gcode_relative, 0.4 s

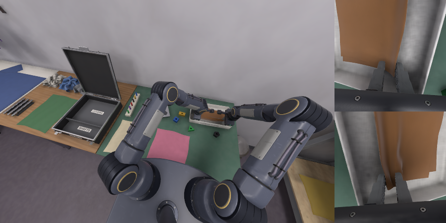R 582 -300 828, 30 1 -96, 95 3 30, 17. L 576 -82 826, 30 1 -95, -95 -3 -30, 18. Base. Head 14 54. Camera 45 16 1576, 56 14 -81, 24 -97 0

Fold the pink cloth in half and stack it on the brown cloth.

T1 G91 G1 X-2.6 Y0.3 Z5.7 A0.1 B0.1 C0.0 S18.1
T2 G91 G1 X-3.2 Y0.1 Z6.1 A-0.1 B0.6 C0.0 S17.8
